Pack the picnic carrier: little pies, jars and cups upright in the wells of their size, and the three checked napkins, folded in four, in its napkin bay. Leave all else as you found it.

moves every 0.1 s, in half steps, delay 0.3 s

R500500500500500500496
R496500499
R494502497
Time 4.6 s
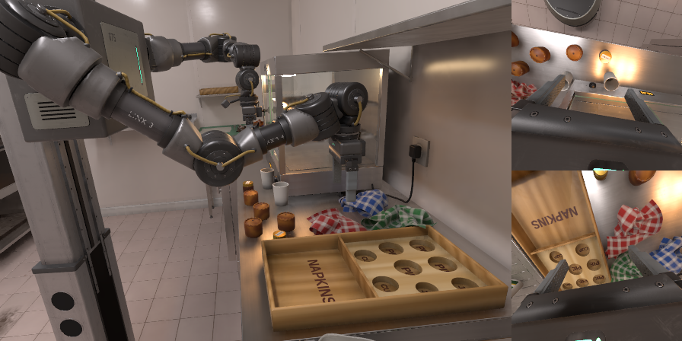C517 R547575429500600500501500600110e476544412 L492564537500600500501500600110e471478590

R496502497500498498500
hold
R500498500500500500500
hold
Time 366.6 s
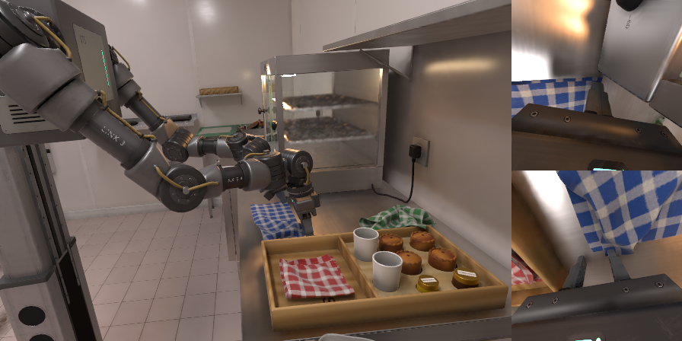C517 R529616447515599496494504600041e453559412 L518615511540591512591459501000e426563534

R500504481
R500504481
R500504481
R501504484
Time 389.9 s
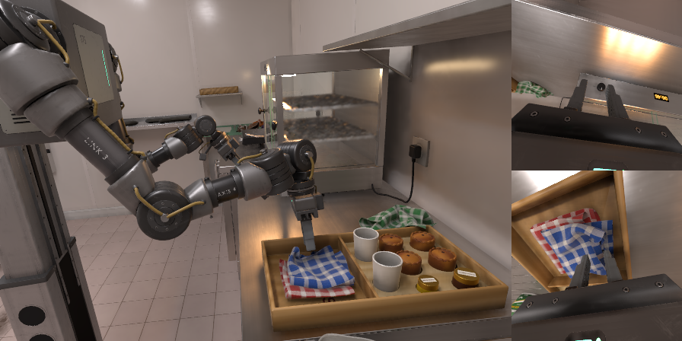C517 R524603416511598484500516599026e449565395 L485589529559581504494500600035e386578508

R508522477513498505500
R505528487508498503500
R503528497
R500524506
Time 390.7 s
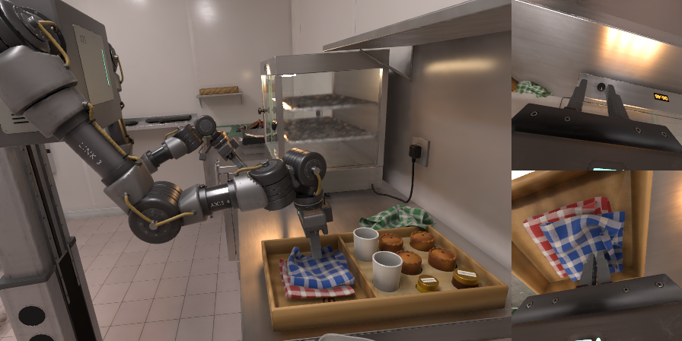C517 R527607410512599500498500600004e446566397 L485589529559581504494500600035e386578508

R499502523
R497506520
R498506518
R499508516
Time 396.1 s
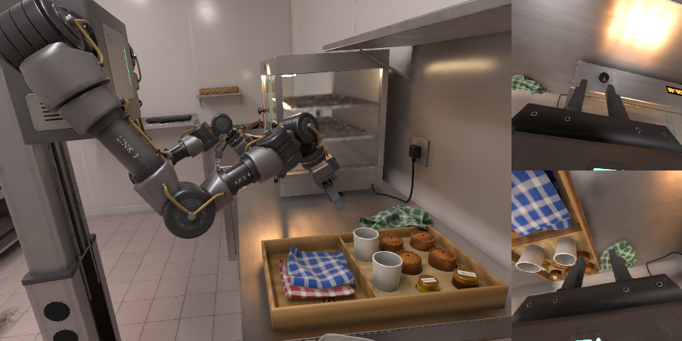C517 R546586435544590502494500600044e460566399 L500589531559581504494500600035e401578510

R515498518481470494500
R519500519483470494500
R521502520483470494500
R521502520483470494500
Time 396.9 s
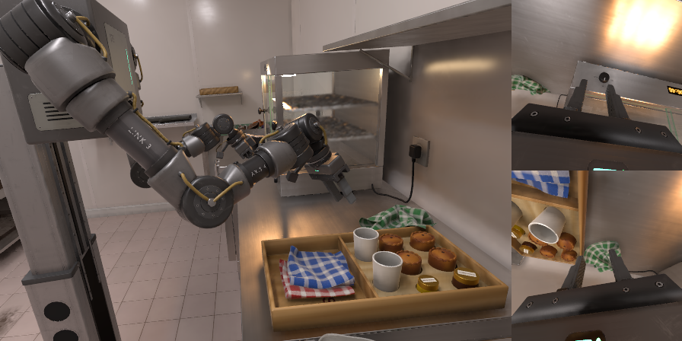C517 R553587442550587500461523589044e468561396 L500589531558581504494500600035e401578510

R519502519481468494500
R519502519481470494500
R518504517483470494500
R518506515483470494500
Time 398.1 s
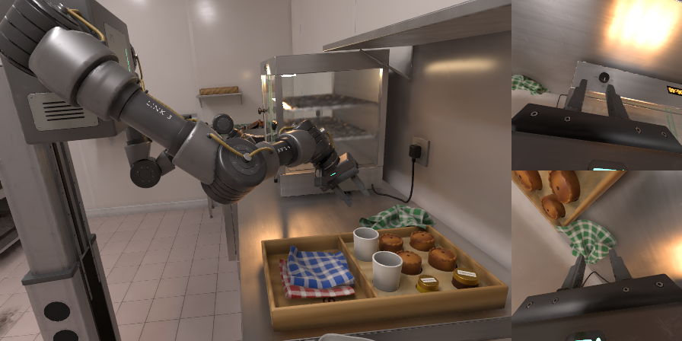C517 R565593452561579501424558529044e485546392 L500589531559581504494500600035e401578510

R516526503484478497500
R512518502488484498500
R506508502492490497500
hold
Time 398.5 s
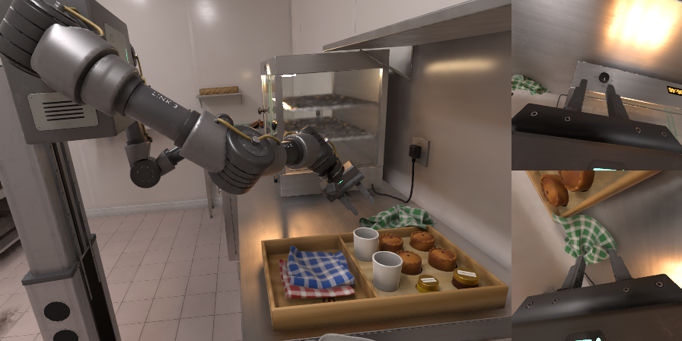C517 R569598453563577501423563508044e489541393 L500589531559581504494500600035e401578511

hold
hold
hold
hold
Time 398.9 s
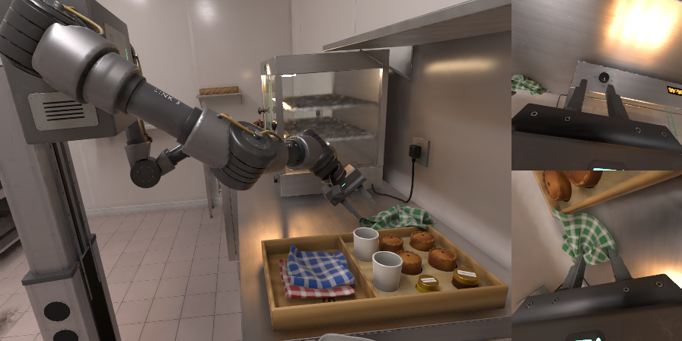C517 R571601453564577501424564498044e490540394 L500589531559581504494500600035e401578510

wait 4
R504504499501500504497
R511510499499498508493
R517514499500498513500
R520520496499496515490
R522520497499496515500
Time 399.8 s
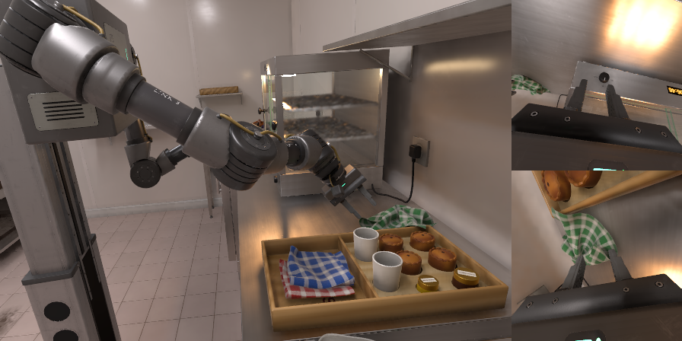C517 R571601453563577502423563498044e490540394 L500589531559581504494500600035e401578510

R520520498500496513500
R515518501499498508500
R513518500
R511518499
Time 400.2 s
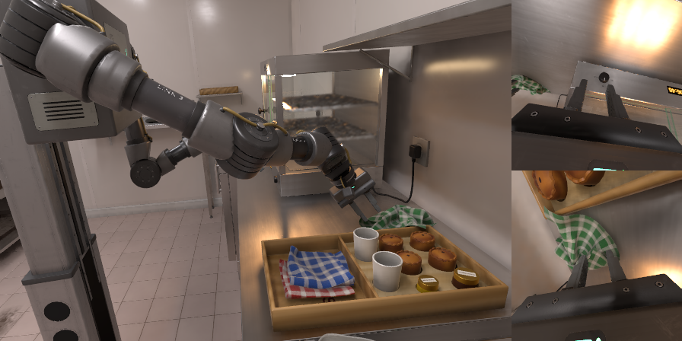C517 R574604453557582503418557496034e492536401 L500589531559581504494500600035e401578511

R511516499
R508512501
R506508500
hold
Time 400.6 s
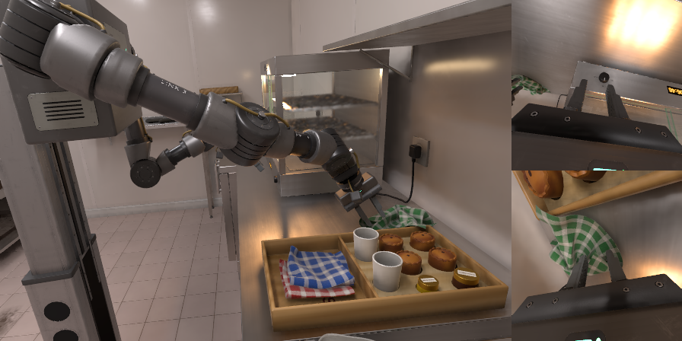C517 R578609452553585503415553495034e493532409 L500589531559581504494500600035e401578511

hold
R500500500
hold
hold
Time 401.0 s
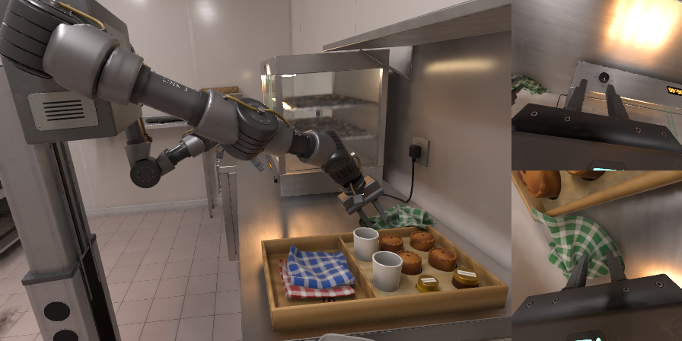C517 R579611452553585503415553495034e493531413 L500589531559581504494500600035e401578511

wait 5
R500500500500500500491
R501500503500500500482
R501500504
R501498504
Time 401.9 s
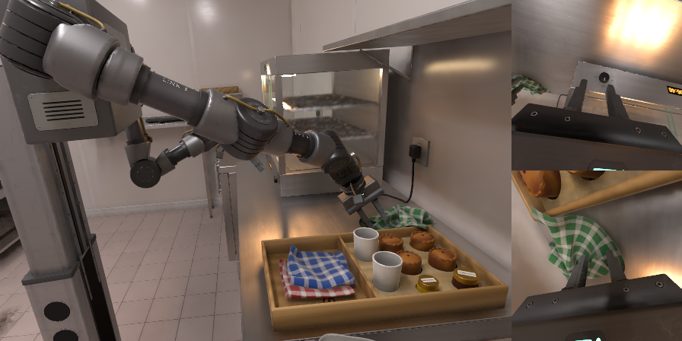C517 R579611453553585503415553495034e493531414 L500589531559581504494500600035e401578510

hold
hold
hold
R499500502500500500493
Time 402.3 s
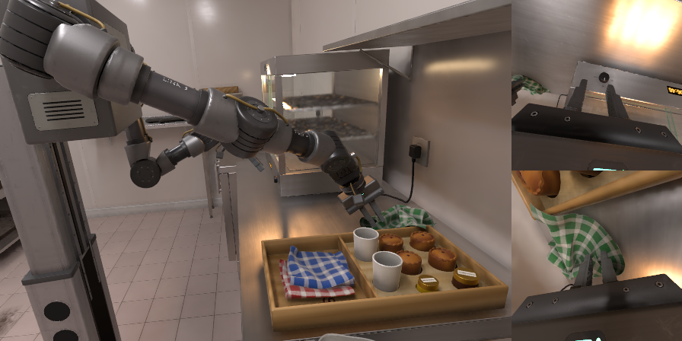C517 R580611453553585503415553495016e492530415 L500589531559581504494500600035e401578510

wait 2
R500498500500500500497
hold
R501500498500500500507
hold
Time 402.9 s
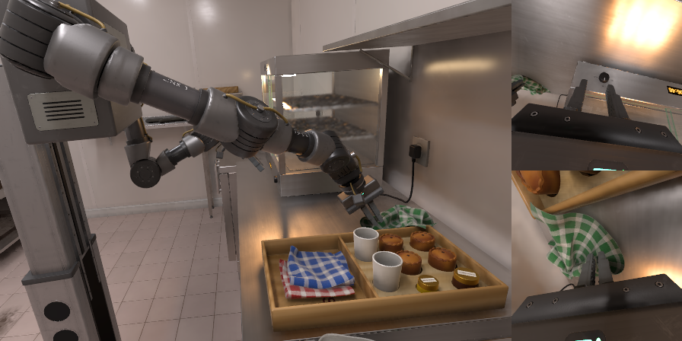C517 R579611453553585503415553495008e492530416 L500589531559581504494500600035e401578510

hold
hold
R499500502500500500497
hold
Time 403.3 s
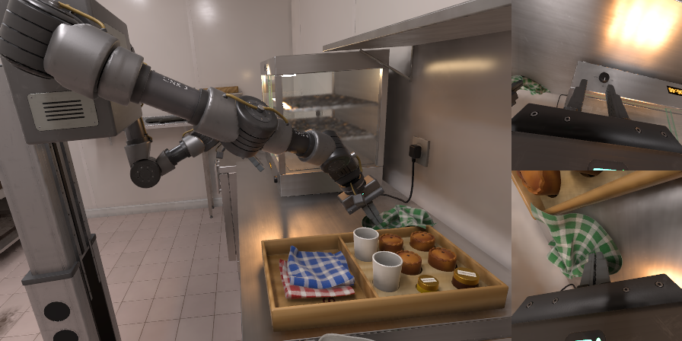C517 R580611453553585503415553495002e492530416 L500589531559581504494500600035e401578510

hold
R500498500500500500507
hold
hold
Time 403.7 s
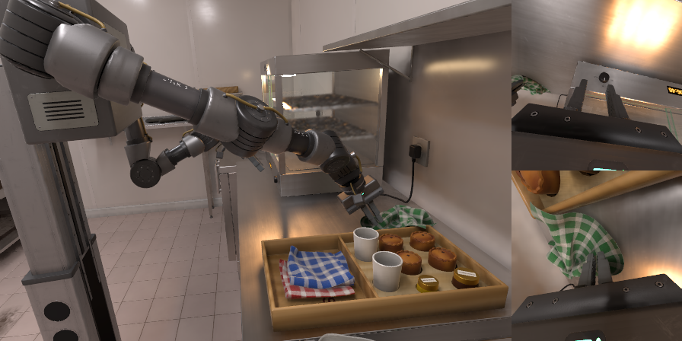C517 R580611454553585503415553495002e492530416 L500589531559581504494500600035e401578510

R499500497500500500497
hold
hold
R500500500500500500507
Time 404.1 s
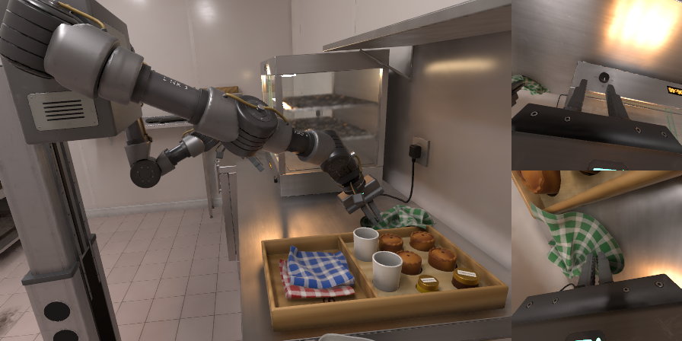C517 R580611454553585503415553495008e492530416 L500589531559581504494500600035e401578510

hold
hold
R499500502500500500497
hold
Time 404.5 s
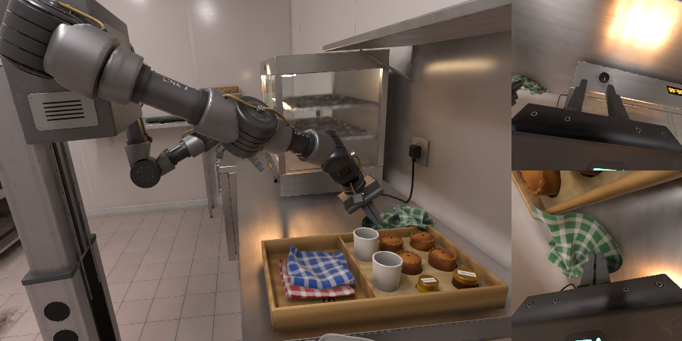C517 R579611453553585503415553495002e493530415 L500589531559581504494500600035e401578510

hold
R500500500500500500507
hold
hold
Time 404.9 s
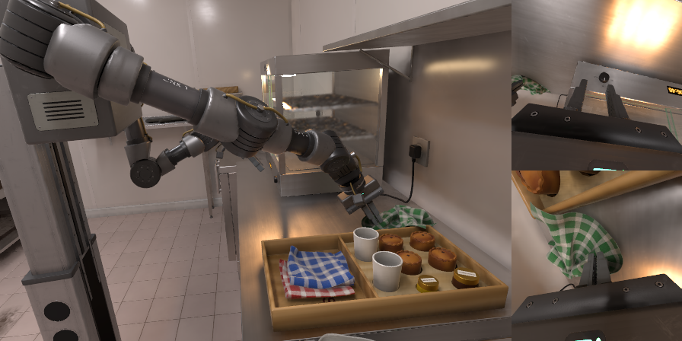C517 R579611453553585503415553495004e492530416 L500589531559581504494500600035e401578510

hold
R500498500500500500497
hold
R501500498500500500506
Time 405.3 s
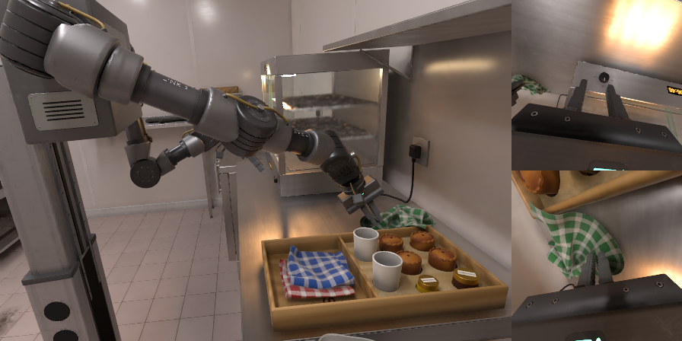C517 R579611453553585503415553495008e492530416 L500589531559581504494500600035e401578510

hold
hold
hold
R500498500500500500495
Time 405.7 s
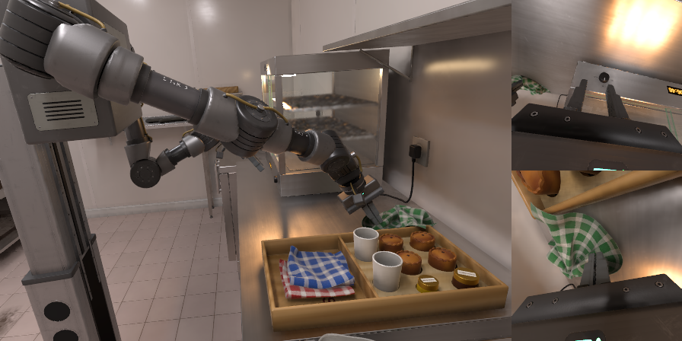C517 R580611453553585503415553495002e492530416 L500589531559581504494500600035e401578510

R500500500
hold
hold
hold
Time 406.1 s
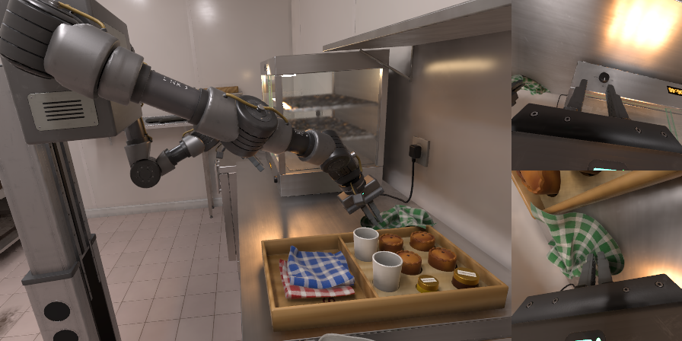C517 R580611453553585503415553495004e493530416 L500589531559581504494500600035e401578510

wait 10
R496490505505506497500
R493476508510512497500
R486464510514518496500
R483454513518524496500
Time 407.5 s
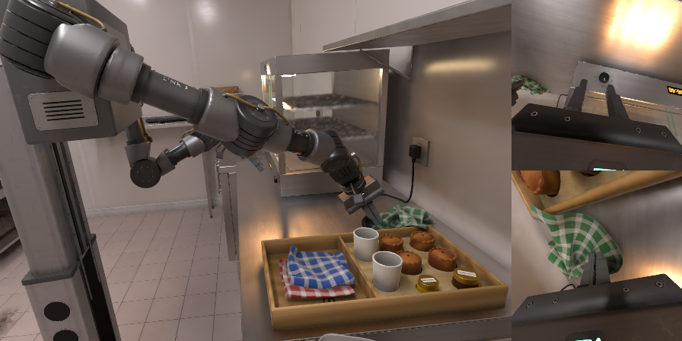C517 R580611453553585503415553495002e492530416 L500589531559581504494500600035e401578510

R479450518523528495500e495522454
R476450519523528495500
R471452522523526495500
R463454528527526496500
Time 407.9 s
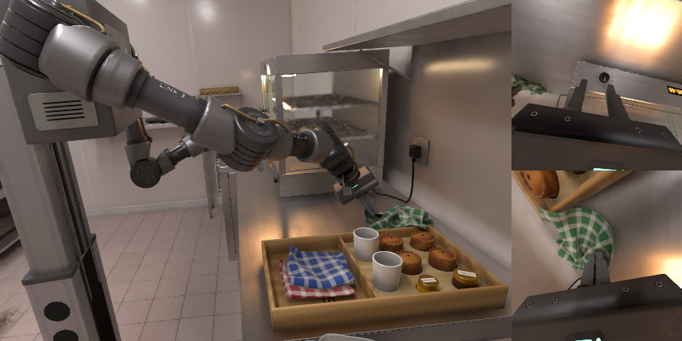C517 R577604456555583504417555510002e492535406 L500589531559581504494500600035e401578510

R459456528528526497500
R454458529528526497500
R452462530527526496500
R451462532527526496500
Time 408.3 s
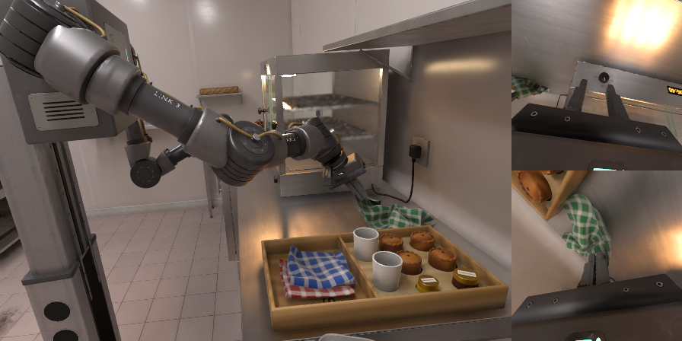C517 R571594460559580507423554535002e489540400 L500589531559581504494500600035e401578510

R452462530527526496500
R451462526528526497500
R453466520528528499500
R455470514527528501500
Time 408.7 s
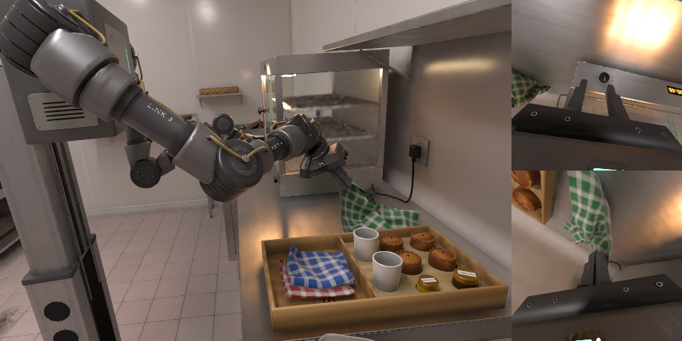C517 R561585466563577511433546559002e483548398 L500589531559581504494500600035e401578510

R454472510527528501500
R456474506525526500500
R456474506525526502500
R456472506527528503500
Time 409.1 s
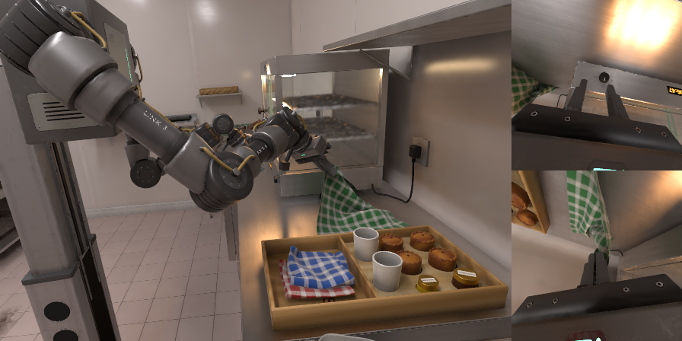C517 R550577471566573514449531581002e478553398 L500589531559581504494500600035e401578510

R456472506527528501500
R456474504525526500500
R463478504521522501500
R473484504516516501500
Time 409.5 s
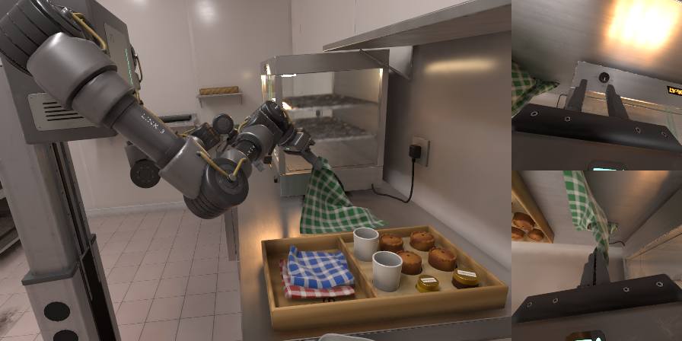C517 R541572472569571514466514593002e475556396 L500589531559581504494500600035e401578510

R487492502
hold
R500500500500502500500
hold
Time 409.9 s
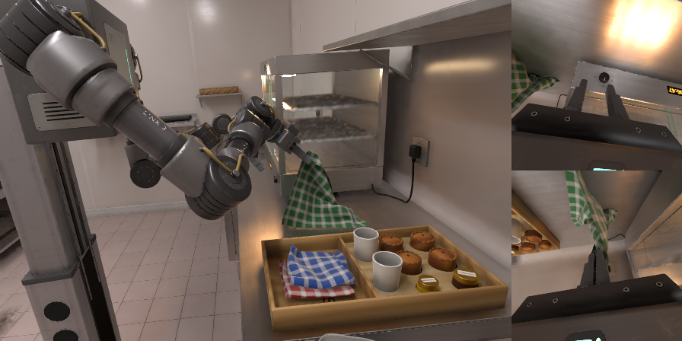C517 R534568473570569514480500598002e477555394 L500589531559581504494500600035e401578510

R500500500
hold
B496500500
B484500500
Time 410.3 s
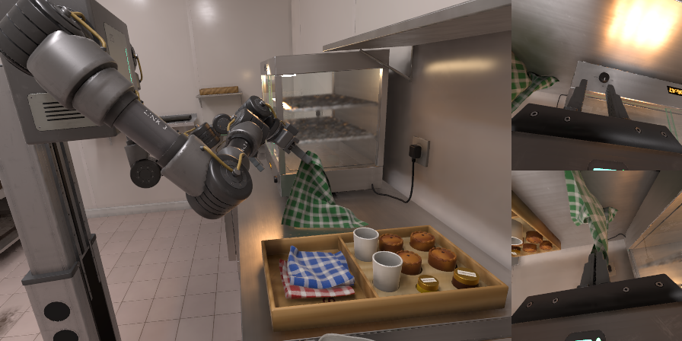C517 R534568473571569514481500598002e477554394 L500589531559581504494500600035e401578510

B470500500
B464500500
B469500500
B484500500
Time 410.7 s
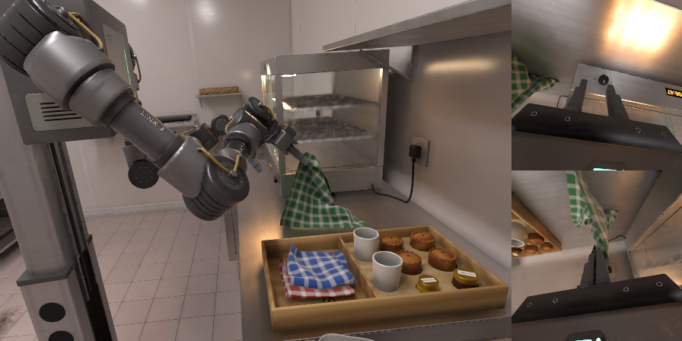C517 R531569473570570514481500598002e474554394 L497590531558581504494500600035e398578510

hold
hold
hold
hold
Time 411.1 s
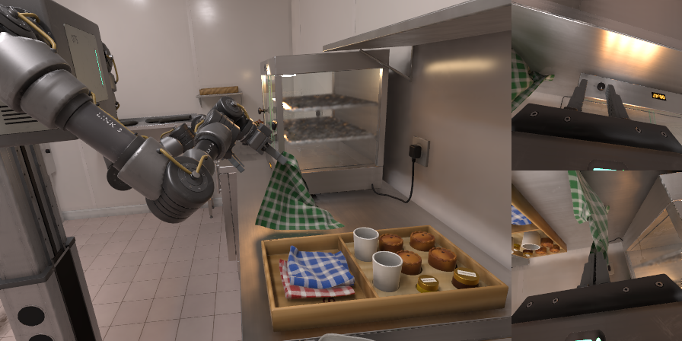C517 R516566470571569514480500598002e462554391 L482588528559580504494500600035e385578508

hold
hold
hold
hold
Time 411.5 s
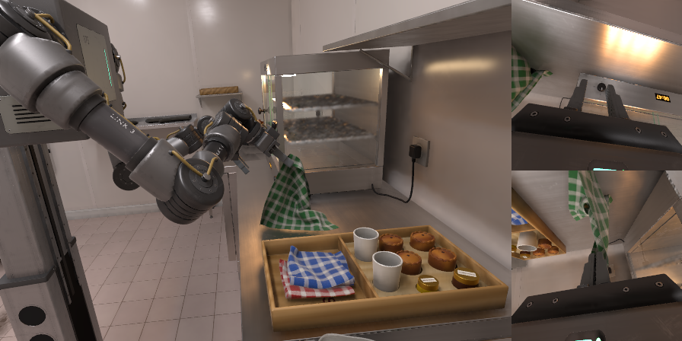C517 R520568471570570514481500598002e463554391 L486589529558581504494500600035e386578508

hold
hold
hold
hold
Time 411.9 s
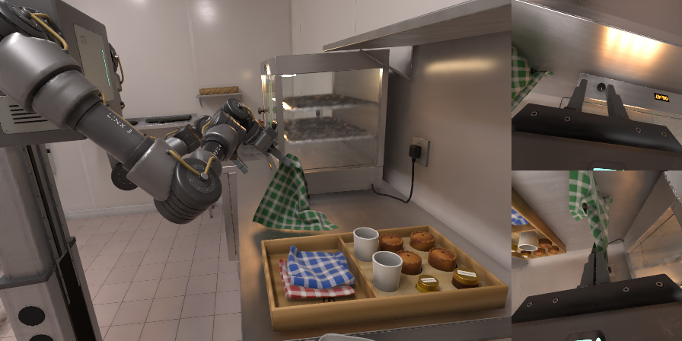C517 R520568471570570514481500598002e463554391 L486589529558581504494500600035e386578508

hold
hold
hold
hold
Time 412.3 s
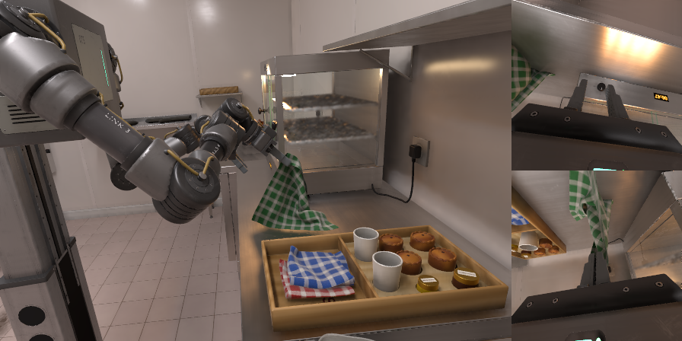C517 R519568471571569514480500598002e463554391 L485589529559581504494500600035e386578508

L497500497
L494502481501502498500
L489504463499506496500
L485508440501508492500
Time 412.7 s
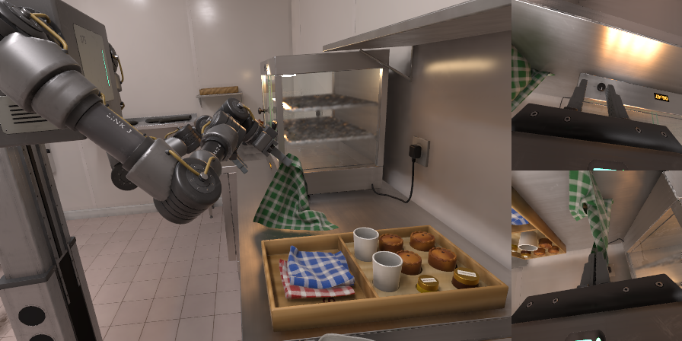C517 R520568471571569514481500598002e463554391 L485589529558581504494500600035e386578508

L482508422499510489500
L478510427499512491500
L483506437498510493500
L488506441498508493500
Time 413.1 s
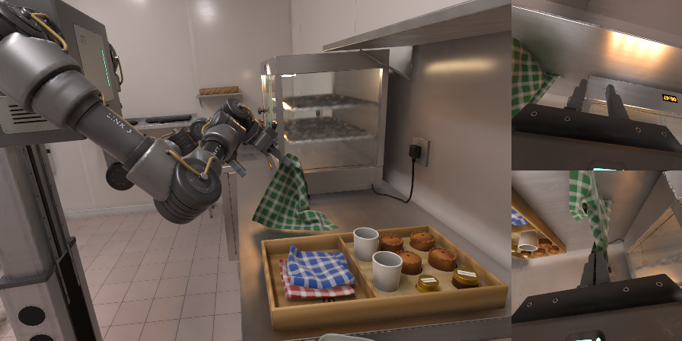C517 R520568470571570514481500598002e463554391 L483590519562579502498499600035e380579512

L489508446500508494500e557454661
L486508447497508495500e582446625
L484508452499506496500e598446590
L484508454499506496500e599456544
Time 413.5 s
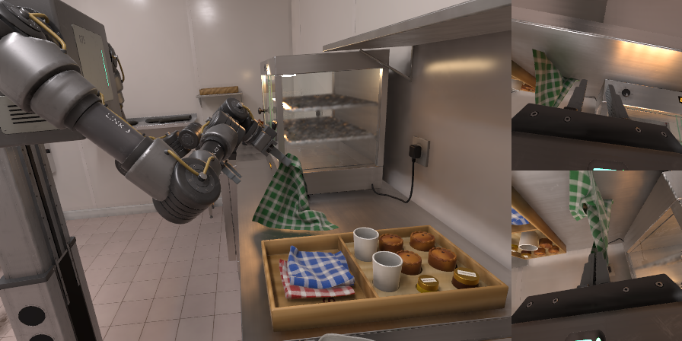C517 R519568471571569514481500598002e463554391 L480591507566575497504500600035e378576541

L483508450499508496500e592470504
L486512434500510494500e573494466
L493518422501512492497e545512443
L504522425499510489500e518514453
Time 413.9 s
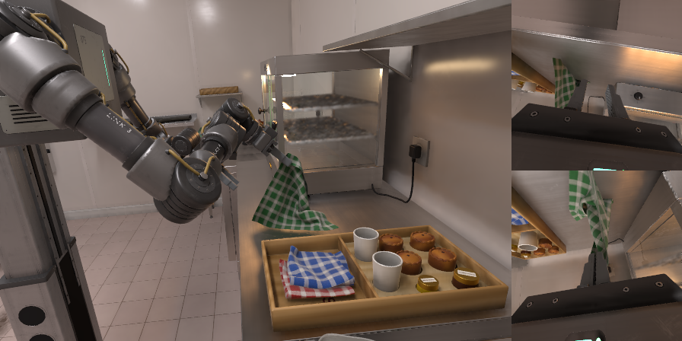C517 R519568471571569514481500598002e463554391 L477593498569572494509500600035e398565561

L517524436499508489500
L527528446497508490500
L533530452496508492500
L536530455498508493500
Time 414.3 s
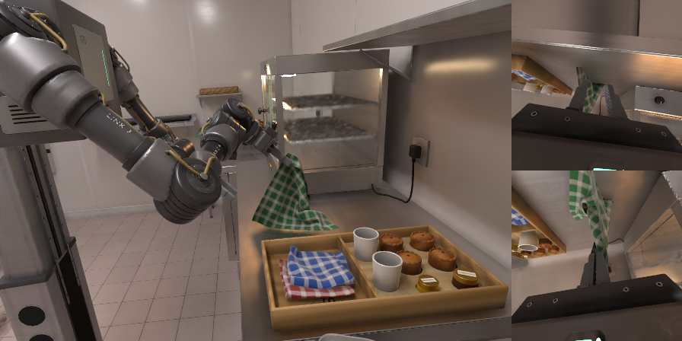C517 R519568470571569514480500598002e463554391 L477597483573568488516500599032e408566553

L538528458498508493500
L534526467497506495500
L530524481
L525520489499502497500
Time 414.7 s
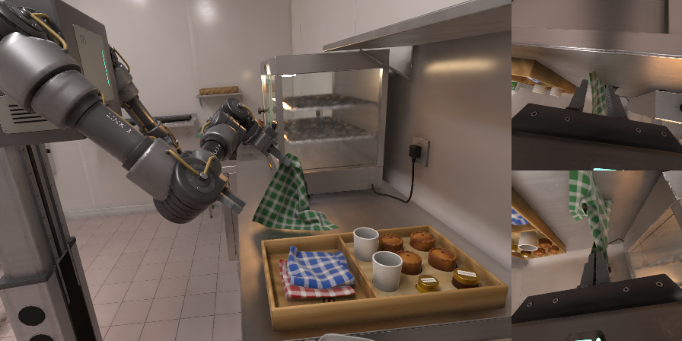C517 R519568471571569514481500598002e463554391 L484603473576563484521499598032e409568548

L523518495
L523518495500500500500
L523518495
L518512496e513498494
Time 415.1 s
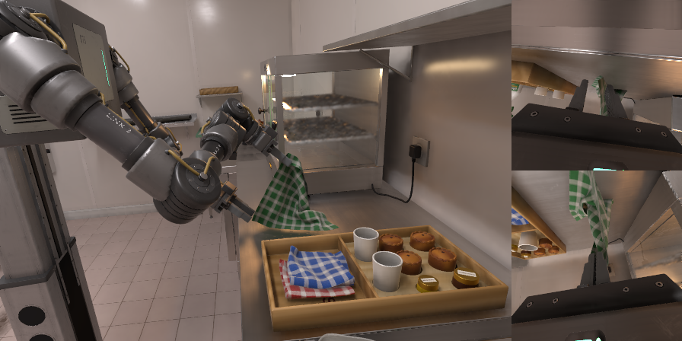C517 R519568471571569514481500598002e463554391 L490608469577561481524500597032e410568544

L511508498
L506504500
hold
hold
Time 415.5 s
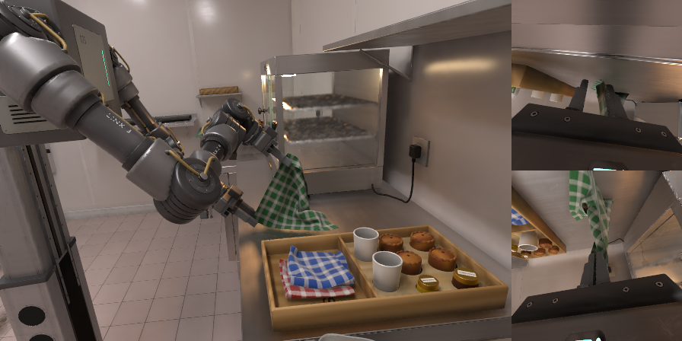C517 R519568470571569514481500598002e463554391 L494611468577561482523500597032e412568542

L498500499
hold
hold
hold
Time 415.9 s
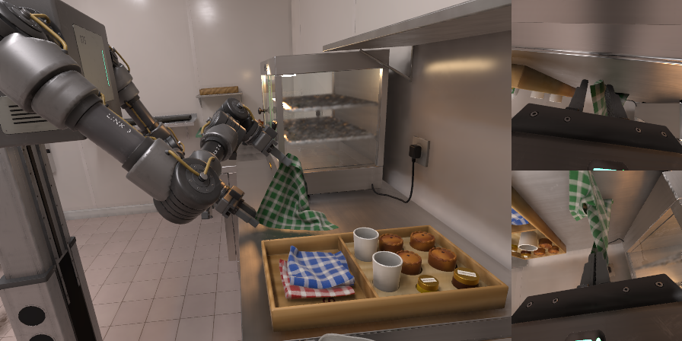C517 R519568471571569514481500598002e463554391 L495611468577561482523500597032e412568542

hold
hold
L500500500500500500484
hold
L502502501500500500468
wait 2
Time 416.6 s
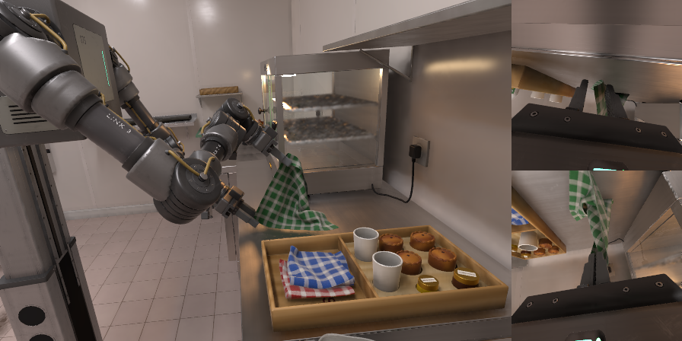C517 R519568471571569514481500598002e463554391 L494612468577561482523500597032e412568542

L501500498
hold
hold
hold
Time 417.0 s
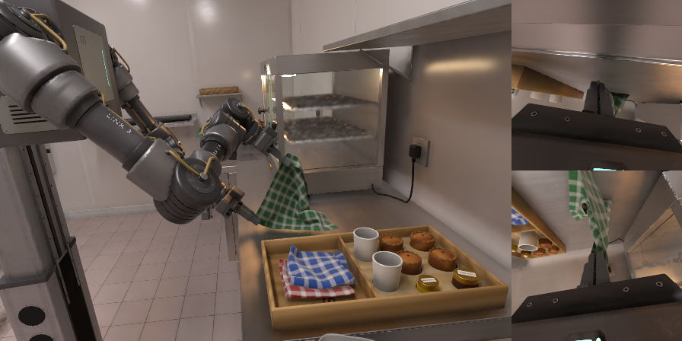C517 R519568471571569514481500598002e463554391 L495612468577561482523500597002e412568541

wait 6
R499490496497498497500 L501488509504502499500
R499480489492494493500 L505476516510506497500
R499468483487488489500 L508462526516510495500
R499462478483486488500 L511452531519512494500
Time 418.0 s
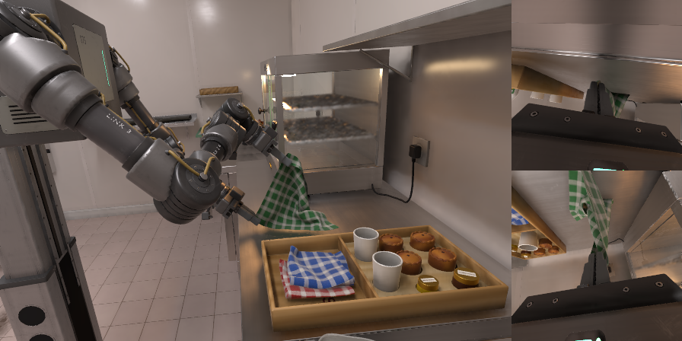C517 R519568471571569514481500598002e463554391 L495612467577561482523500597002e413568541

R498458474482486485500 L512444538521512494500
R498456474480486485500 L512442538523512495500e527466545
R500458477480484485500 L513444536523514495500
R500462477478484484500 L514446534523514493500
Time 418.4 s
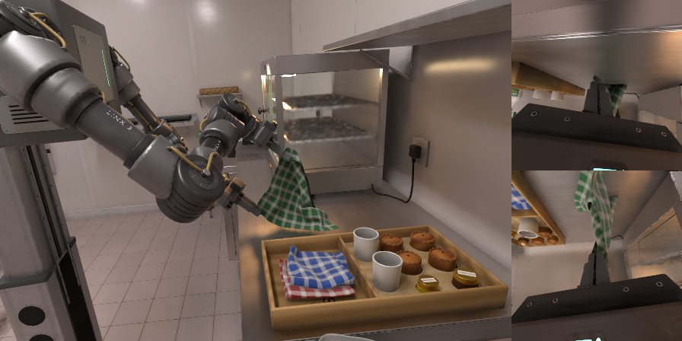C517 R519563468574566514475508596002e465552388 L496606471577561483528491596002e415565547

R500468477475484485500 L515448530525514494500
R500474477473484487500 L516450529529514495500
R500478477471484486500 L515450524531514496500
R500480477471486486500 L515452524531516496500
